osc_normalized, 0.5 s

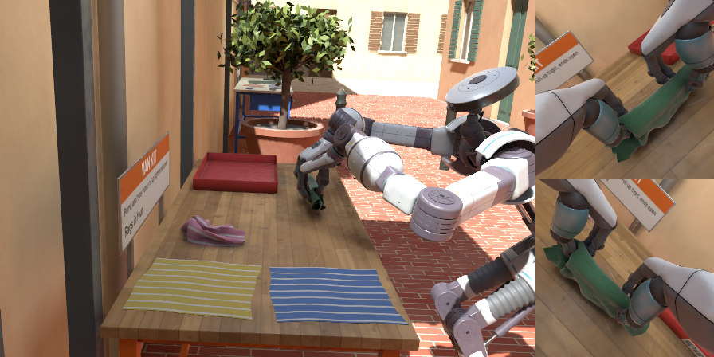R 730 -54 933, 0 -8 -100, 96 27 -2, 24, tips 23 32 154, 30 78 154, 6 74 155. L 735 100 927, 0 -6 -100, -98 21 -2, 0, tips 21 -45 152, 30 -63 153, 6 -59 153. Base. Camera 881 1900 1459, 0 -97 -26, -100 -2 4

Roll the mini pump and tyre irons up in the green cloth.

[0.125, -0.003, -0.102, 0.047, -0.002, -0.010, 0.85, 0.000, 0.000, 0.000, 0.001, -0.007, -0.003, 0.000, 0.000, 0.000, 0.131, 0.003, -0.069, 0.043, -0.002, -0.010, 1.00, 0.000, 0.000, 0.000, 0.000, 0.000, 0.000, 0.000, 0.000, 0.000, 0.000, 0.000, 0.000]
